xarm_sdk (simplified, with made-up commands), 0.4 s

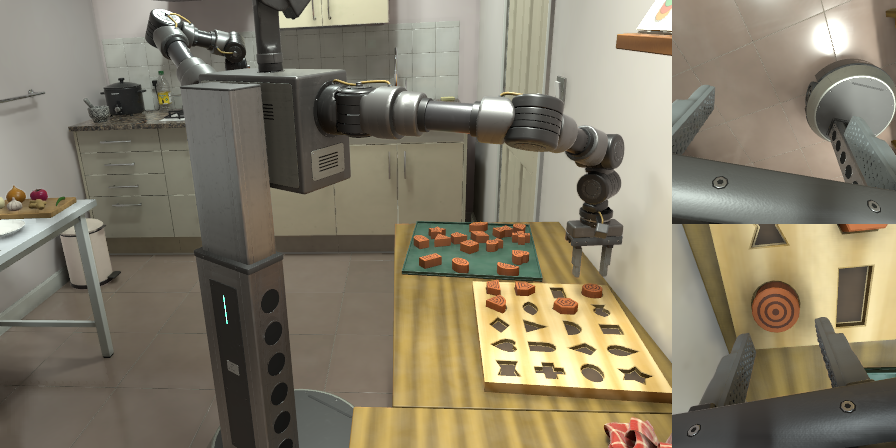R 352 -708 856, 0 0 -100, -63 78 0, 52. L 370 517 1097, 0 0 -100, 0 -100 0, 110. Base. Camera -939 -1059 1433, 71 62 -34, 65 -76 -5
right.set_servo_cartesian([351.6, -707.7, 855.7, -179.8, 0.1, -141.3])
right.set_gripper_position(399)
left.set_servo_cartesian([370.2, 516.7, 1096.8, -180.0, 0.0, 0.0])
left.set_gripper_position(850)
base.move(0.0, 0.0, 0.0)

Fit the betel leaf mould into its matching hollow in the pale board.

right.set_servo_cartesian([390.0, -638.7, 867.7, -180.1, -0.1, -145.5])
right.set_gripper_position(453)
left.set_servo_cartesian([370.9, 517.0, 1096.5, -180.0, 0.0, 0.0])
